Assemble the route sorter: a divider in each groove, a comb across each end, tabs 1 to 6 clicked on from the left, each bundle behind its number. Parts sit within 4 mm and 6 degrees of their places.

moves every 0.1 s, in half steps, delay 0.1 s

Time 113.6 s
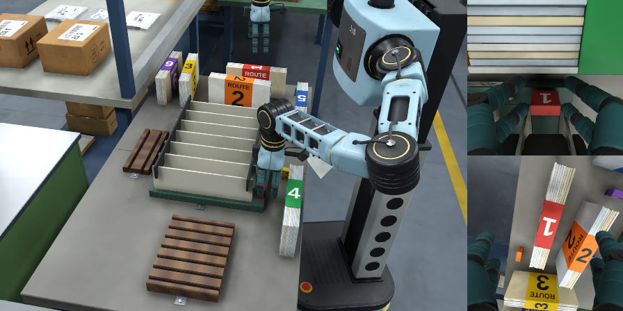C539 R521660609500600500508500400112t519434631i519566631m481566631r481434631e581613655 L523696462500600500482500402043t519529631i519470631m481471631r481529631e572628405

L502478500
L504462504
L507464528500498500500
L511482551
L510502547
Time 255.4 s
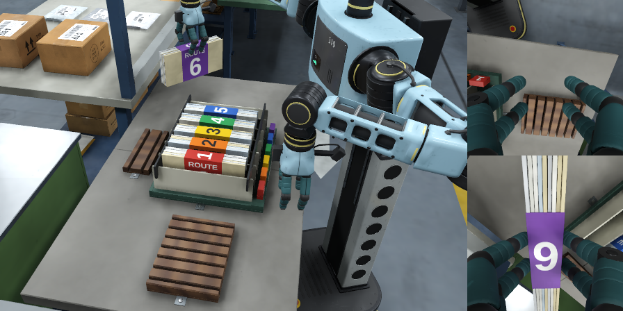C539 R468651574500600501554501416031t519477630i519524631m481524631r481477631e520613627 L529660417500600500495500400043t519530631i519470631m481471631r481530632e600613388

R554498425498546500500
R554498425498548498500
R554500427498548498500
R552498431498548498500
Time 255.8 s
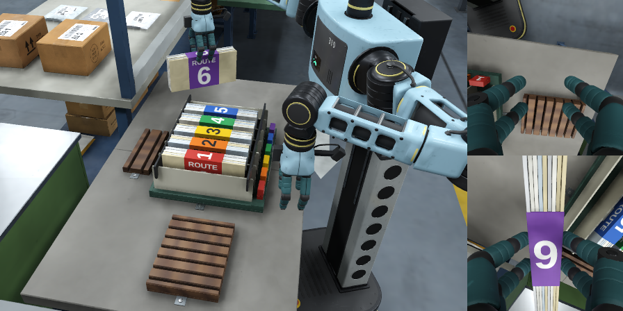C539 R477651561499600501529501404031t519477630i519524631m481524631r481477631e516612624 L529660417500600500495500400043t519530631i519470631m481471631r481530632e600613388

R550498435498546500500
R547498438498546500500
R543500442498546500500
R539500448498546498500
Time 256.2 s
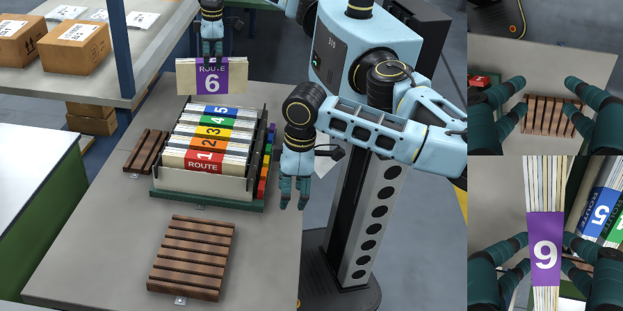C539 R485651550499600500502500400031t519477630i519524631m481524631r481477631e512611620 L529660417500600500495500400043t519530631i519470631m481471631r481530632e600613388

R537502452498542498500
R539506450500530500500
R541510448500516500500
R530508462
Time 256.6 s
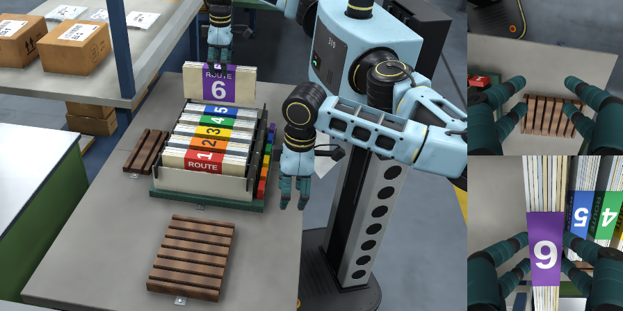C539 R491652541500600501482501402031t519477630i519524631m481524631r481477631e506611615 L529660417500600500495500400043t519530631i519470631m481471631r481530632e600613388

hold
hold
R504498502
hold
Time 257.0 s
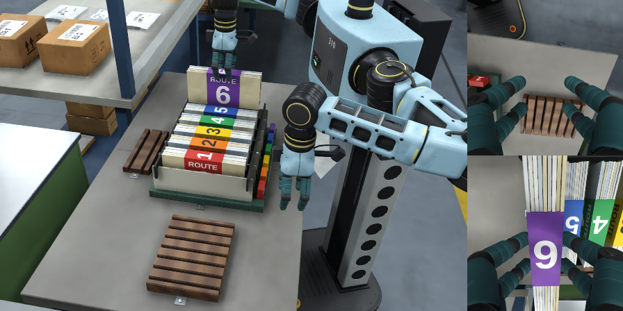C539 R493653539500600501482501402031t519477630i519524631m481524631r481477631e505611613 L529660416500600500495500400043t519530631i519470631m481471631r481530632e600613388

hold
R504512500500500502500
R504532502500500504500e504508506
R504562502e504516506
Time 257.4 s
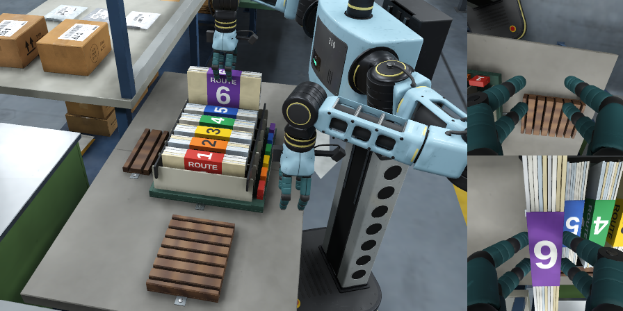C539 R493655539499600500482500402031t519477630i519524631m481524631r481477631e505612613 L529660416500600500495500400043t519530631i519470631m481471631r481530632e600613388

R502584502
R502592502
R504588502
R504570502
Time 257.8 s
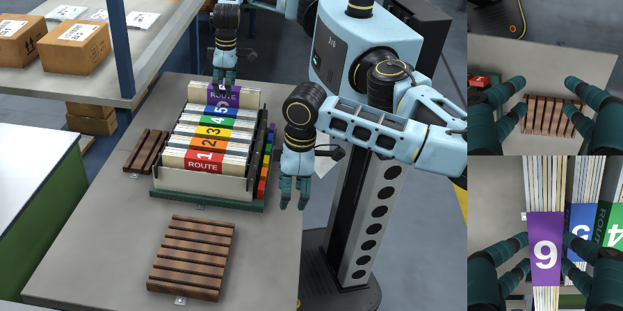C539 R493670539499600501482500402031t519477630i519524631m481524631r481477631e506617614 L529660416500600500495500400043t519530631i519470631m481471631r481530632e600612388

R504552502
R502534502498500502500
R502520502
R502510502
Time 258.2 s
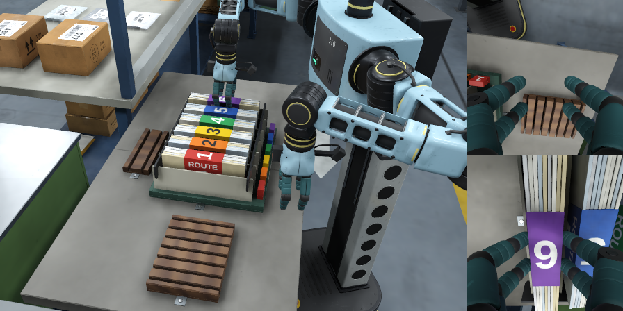C539 R493678539498600500482500402031t519477630i519524631m481524631r481477631e506620614 L529660416500600500495500400043t519530631i519470631m481471631r481530632e600612388

hold
hold
R502500500
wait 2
R502502502t500505499i500492498m500491498r500508498
Rt500501500i500501500m500500499r500500501
Rt500498500i500502500m500502500r500498500
Rt500497500i500503500m500503500r500497500
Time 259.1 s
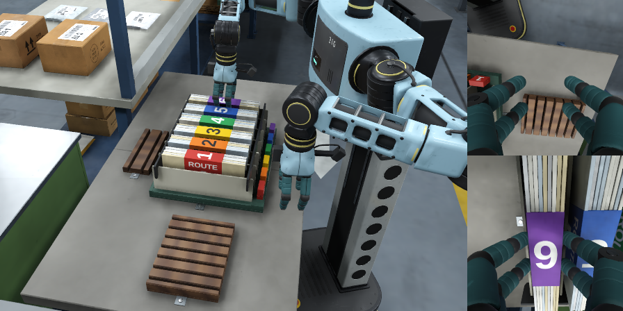C539 R493678539498600500482499402033t519477630i519525631m481525631r481476631e506620615 L529660416500600500495500400043t519530631i519470631m481471631r481530632e600612388

R502502500
hold
hold
Ri500502500
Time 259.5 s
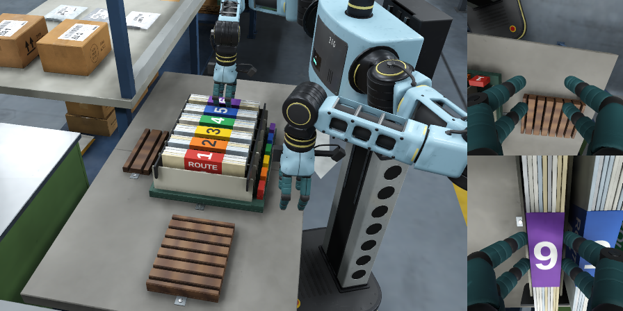C539 R493679539498600500482499402037t519474630i519527631m481527631r481474631e506620615 L529660416500600500495500400043t519530631i519470631m481471631r481530632e600612388

hold
R502498504
R502486504
R502464504
